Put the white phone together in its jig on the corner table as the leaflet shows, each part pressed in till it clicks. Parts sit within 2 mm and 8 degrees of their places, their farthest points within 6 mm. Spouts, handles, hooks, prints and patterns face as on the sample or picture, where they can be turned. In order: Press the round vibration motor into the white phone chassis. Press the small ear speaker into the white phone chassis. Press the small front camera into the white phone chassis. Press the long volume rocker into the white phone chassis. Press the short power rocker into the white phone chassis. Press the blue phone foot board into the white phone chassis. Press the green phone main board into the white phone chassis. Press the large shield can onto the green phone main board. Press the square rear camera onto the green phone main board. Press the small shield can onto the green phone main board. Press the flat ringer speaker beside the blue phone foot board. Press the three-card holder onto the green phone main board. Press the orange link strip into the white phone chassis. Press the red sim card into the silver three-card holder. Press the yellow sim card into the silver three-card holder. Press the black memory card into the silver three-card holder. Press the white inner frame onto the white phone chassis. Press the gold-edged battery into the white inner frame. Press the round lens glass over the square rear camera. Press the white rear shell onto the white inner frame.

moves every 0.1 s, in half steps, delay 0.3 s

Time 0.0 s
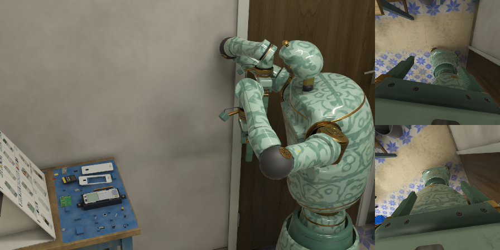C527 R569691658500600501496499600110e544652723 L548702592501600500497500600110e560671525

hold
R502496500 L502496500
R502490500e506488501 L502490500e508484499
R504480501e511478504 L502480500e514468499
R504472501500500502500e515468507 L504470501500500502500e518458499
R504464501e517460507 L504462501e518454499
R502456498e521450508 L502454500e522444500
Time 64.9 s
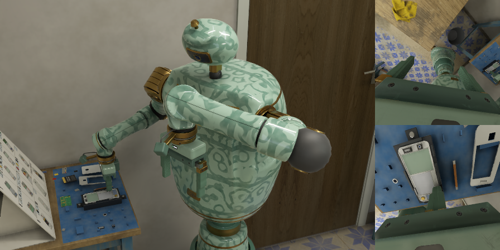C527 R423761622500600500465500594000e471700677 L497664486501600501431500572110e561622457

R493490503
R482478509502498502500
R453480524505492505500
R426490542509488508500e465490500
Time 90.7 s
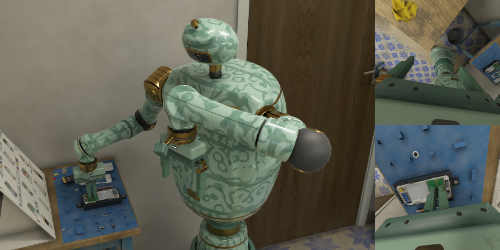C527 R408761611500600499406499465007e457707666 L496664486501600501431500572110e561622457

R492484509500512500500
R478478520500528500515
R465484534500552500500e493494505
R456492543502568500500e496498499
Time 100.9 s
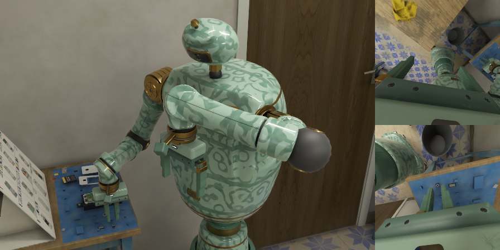C527 R433759576500600500406500465019e451718645 L496664486501600501431500572110e561621457

R500516500500498500500
R500532500500496500500e519508497
R500534500e519508497
R500524500e513506498
R500514500
R502510500
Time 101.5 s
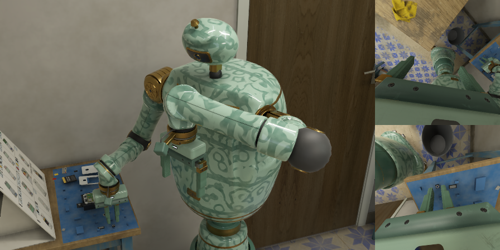C527 R433762576500600500407500464019e453719645 L496664486501600501431500572110e561621457

hold
hold
hold
R500500500500500500489
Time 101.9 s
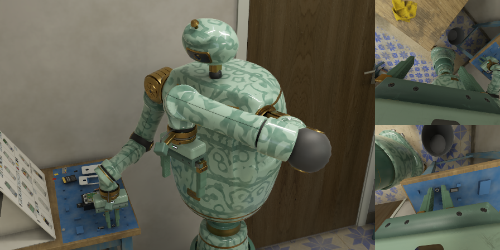C527 R433766576500600500407500464019e455720645 L496664486501600501431500572110e561622457

hold
hold
hold
R497486504
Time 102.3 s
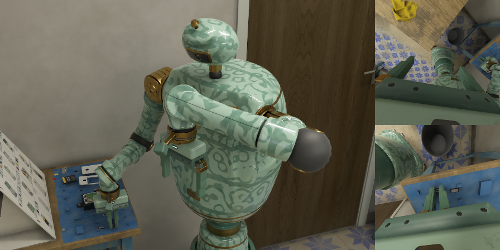C527 R433766576500600500407500464009e455720645 L496664486501600501431500572110e561622457

R495460507
R481446525
R460448552
R444462573500502500500e477458561
R434480584e497460562
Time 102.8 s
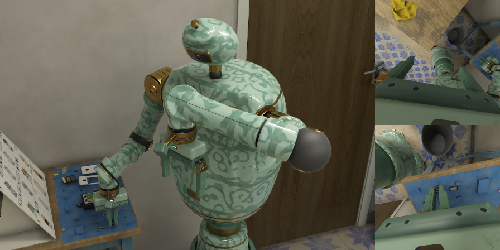C527 R433763576500600500407500464009e453719645 L496664486501600501431500572110e561622457

R434496588e508464558
R432500587502502500500e511468551
R437504580e513476539
R447508570500502500500e514484527
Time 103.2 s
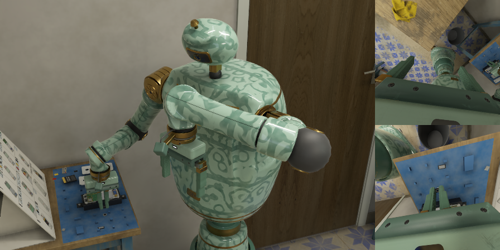C527 R422755590500600500407499464009e449711657 L496664486501600501431500572110e561622457

R460514554e513492517
R476516534e511500506
R489514516e508504499
R497508506
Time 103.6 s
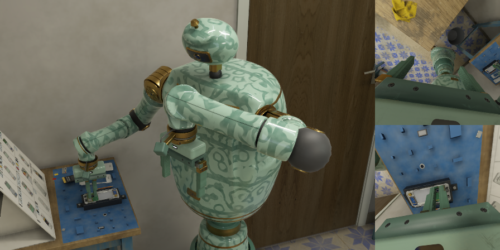C527 R409755606500600499406500465009e452706665 L496664486501600501431500572110e561622457

R500502502
hold
hold
hold
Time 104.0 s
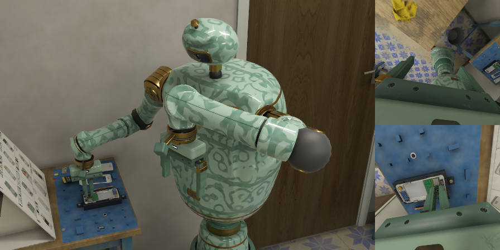C527 R406758611500600499406500465009e454706666 L496664486501600501431500572110e561622457

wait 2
R502504500
R502510500
R500512500
R498510500
R500506500
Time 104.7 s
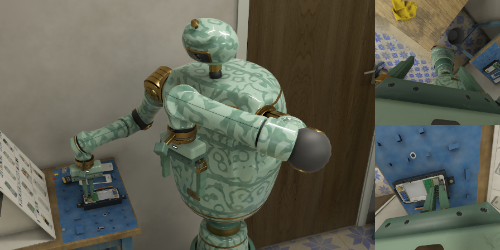C527 R406759611500600500406500465009e454706666 L496664486501600501431500572110e561622457

R502502500500500500505
hold
hold
hold
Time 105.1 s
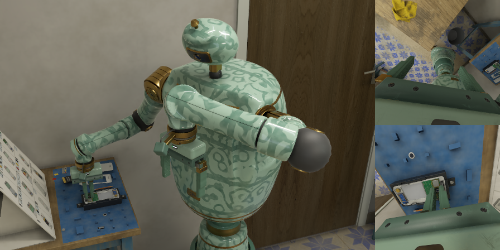C527 R406761611500600500406500465009e455707665 L496664486501600501431500572110e561622457

R500498500
R500490500
R500484500
hold
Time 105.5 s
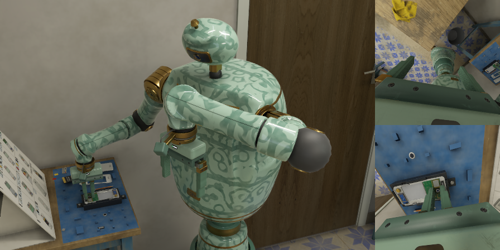C527 R406761611500600500406500465014e455707665 L496664486501600501431500572110e561622457

hold
hold
R500500500500500500486
hold
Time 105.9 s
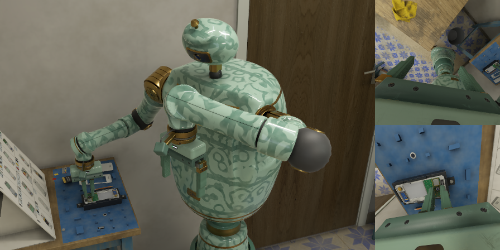C527 R406759611500600500406500465014e454706666 L496664486501600501431500572110e561622457

hold
hold
R500504500
R500514500
R500522500e512516488
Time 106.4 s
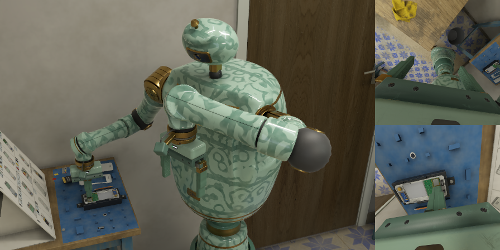C527 R406759611500600500406500465000e454706666 L496664486501600501431500572110e561622457

R502528500
R502532500
hold
R502524500
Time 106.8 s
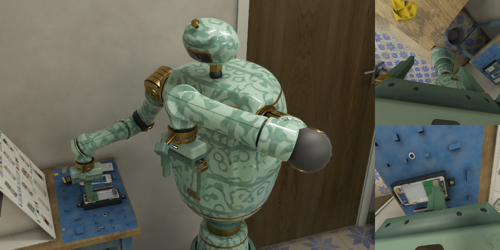C527 R406760610499600500406499465000e455707665 L497664486501600501431500572110e561621457

R502512500
R500504500
hold
R500504500
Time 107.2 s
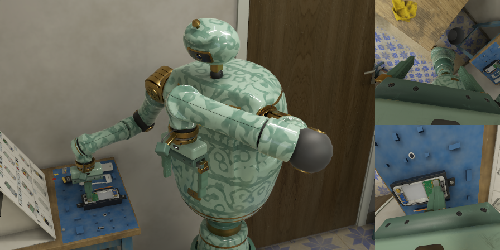C527 R406760610499600500406499465000e455708665 L497664486501600501431500572110e561622457

hold
hold
R497492493500508500500
R493482482500518500521
R486482467500540500500e474506477
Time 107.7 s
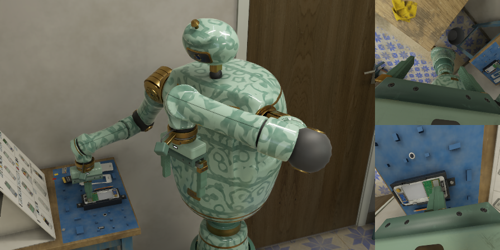C527 R406760610500600500406500465000e454707665 L497664486501600501431500572110e561622457

R484490454500560500500e472516463
R480496450500572500500e472518454
R480498452500574500500e474518455
R482500454500574500500e477516455
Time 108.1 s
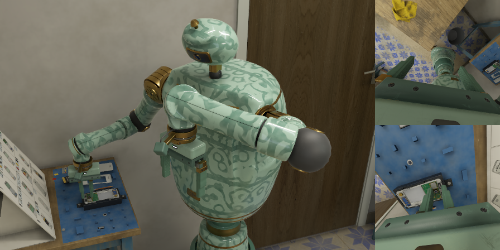C527 R404758607500600500402500480021e451707663 L496664486501600501431500572110e561622457

R484500454500572500500e479516456
R483498456500572500500e482514454
R483500456500572500500e484514454
R483500456500574502500e486514453
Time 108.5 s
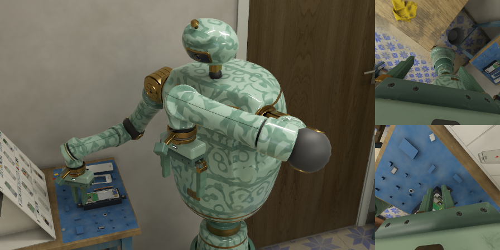C527 R400758597500600500405500532021e445711654 L496664486501600501431500572110e561622457

R481500456500574502500e488512451
R482500454500572500500e489512449
R482502454500572500500e489510445
R482506452500572500500e492510444
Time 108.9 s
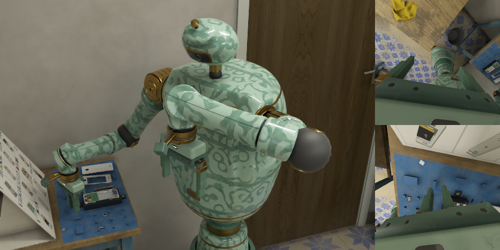C527 R396758588500600500434499575021e442714644 L496664486501600501431500572110e561622457

R482508454500568502500e496510444
R486512465500552502500
R492514478500534500500
R498510489
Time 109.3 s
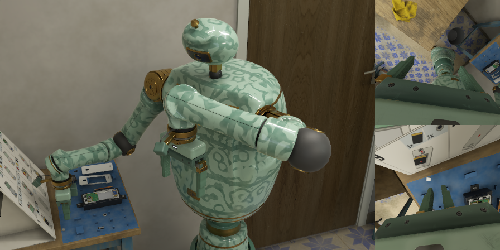C527 R392758578500600500481500598021e439716632 L496664486501600501431500572110e561621457

R500504498500504502500
hold
hold
hold
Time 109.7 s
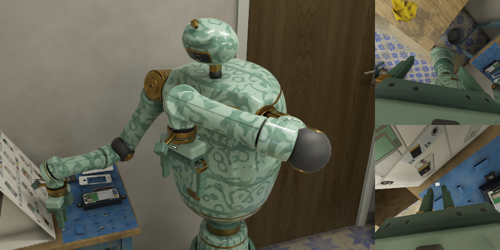C527 R390761573500600500509500600021e439717625 L496664486501600501431500572110e561621457

hold
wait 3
R500516502
R498532502
R500534502
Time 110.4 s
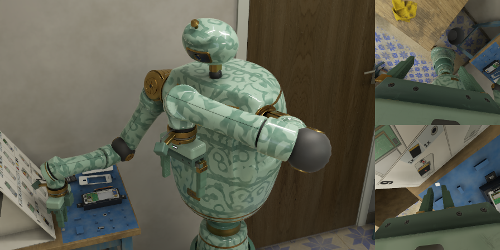C527 R389761573499600500509500600021e439717626 L496664486501600501431500572110e561622457

R500526500
R502516500498500500500
R502508500
R500504500
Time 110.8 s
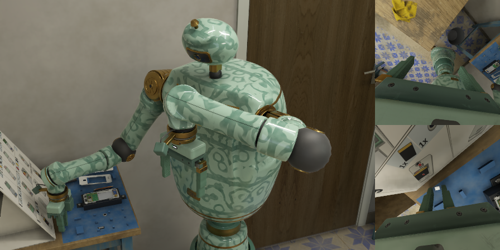C527 R389766573499600500509500600021e440718626 L496664486501600501431500572110e561622457

hold
hold
R500502500500500500488
hold
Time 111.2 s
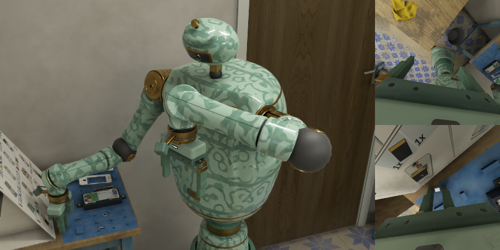C527 R389768573499600500509500600021e440718626 L497664486501600501431500572110e561621457

hold
hold
R502498500
R501476504
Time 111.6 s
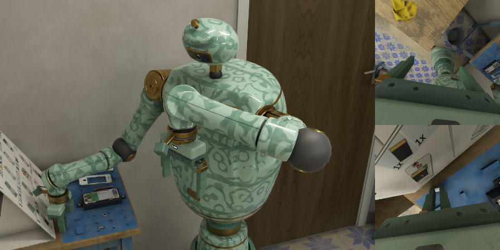C527 R389768573499600500509500600011e440718626 L497664486501600501431500572110e561622457

R503450515500496500500
R515438543500488500500
R526444574500478500500
R532464595500470498500e524486594
R536482606500468498500e538484596
